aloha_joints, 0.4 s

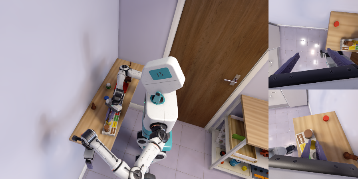R joints 82 27 -79 119 -108 78 36, 411 27 93, 25 37 -89, 82 -57 0, 20. L joints 117 62 -93 92 104 -111 33, 440 370 236, 0 0 -100, 0 -100 0, 128. Torso joints 383. Base. Camera 258 752 1335, -2 -65 -76, -99 -7 9
[2.048, 1.078, -1.615, 1.610, 1.822, -1.934, 0.576, 1.00, 1.432, 0.475, -1.375, 2.084, -1.886, 1.363, 0.633, 0.16, 0.383, 0.000, 0.000, 0.000]

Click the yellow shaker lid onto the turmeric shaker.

[2.044, 1.071, -1.617, 1.596, 1.820, -1.933, 0.568, 1.00, 1.391, 0.477, -1.410, 2.071, -1.933, 1.332, 0.623, 0.16, 0.383, 0.000, 0.000, 0.000]
